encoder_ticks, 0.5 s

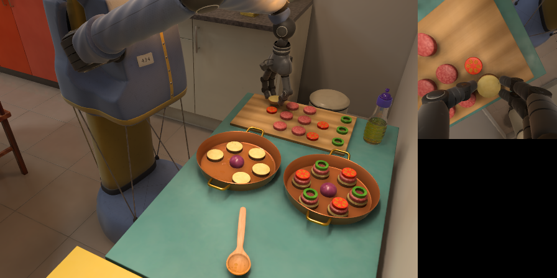R joints 120 1 -103 108 -69 24 43, 577 208 48, 0 0 -100, -91 42 0, 44, tips 0 -32 176, 15 34 178, -15 35 178. Torso joints 447. Base. Camera 1136 -894 729, -51 63 -59, 78 62 0
3413,2062,874,3278,1267,2324,2534,44,0,-32,176,15,34,178,-15,35,178,447,0,0,2048

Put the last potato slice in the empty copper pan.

3474,2153,863,3332,1268,2371,2548,29,0,-26,175,15,28,177,-15,29,177,448,0,0,2048
